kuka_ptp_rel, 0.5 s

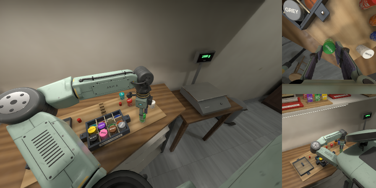R joints -34 109 78 125 -112 -88 40, 541 -200 914, 0 -1 -100, 73 -68 0, 37. Torso joints 615. Base. Camera 232 -38 1355, 69 -34 -64, -44 -90 0

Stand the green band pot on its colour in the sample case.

PTP_REL {A1 -6.44, A2 -0.50, A3 -9.60, A4 -2.63, A5 -5.04, A6 -8.65, A7 5.49}
GRIP(33.5)
